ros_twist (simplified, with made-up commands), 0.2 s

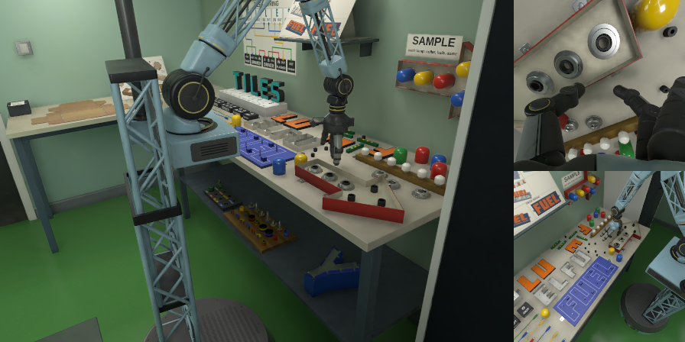R 608 8 89, 0 0 -100, 42 91 0, 50, tips 0 -38 176, 30 124 158, 0 36 178, -30 121 160. Camera -162 -1074 630, 34 84 -42, 92 -39 -4

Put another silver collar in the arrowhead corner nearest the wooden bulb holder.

twist: {linear: {x: 0.172, y: -0.095, z: 0.001}, angular: {x: 0.00, y: 0.02, z: 0.67}}
gripper: {position: 0.051}
thumb: {thumb_x: 0.000, thumb_y: 0.000, thumb_z: 0.000}
index: {index_x: 0.000, index_y: 0.000, index_z: 0.000}
middle: {middle_x: 0.000, middle_y: 0.000, middle_z: 0.000}
ring: {ring_x: 0.000, ring_y: 0.000, ring_z: 0.000}
